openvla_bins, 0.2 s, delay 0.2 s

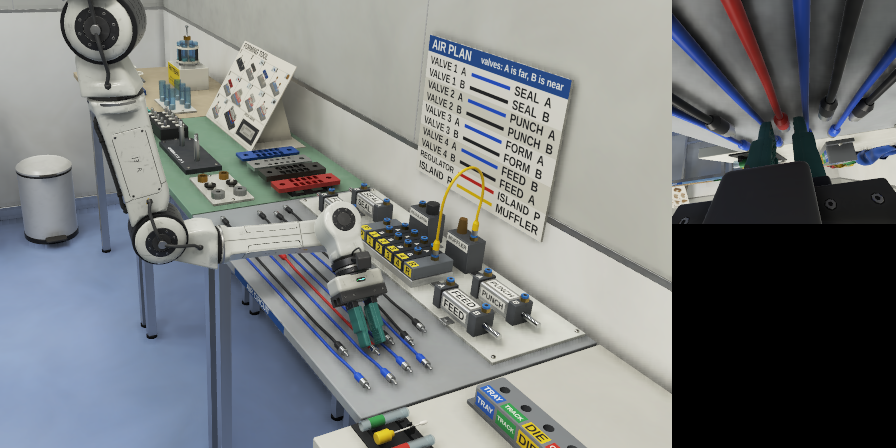R 65 210 1322, 28 94 -22, 88 -16 45, 20. Base. Camera 1615, 5 -91 -42

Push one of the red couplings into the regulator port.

128 128 128 128 128 128 1 128 128 128
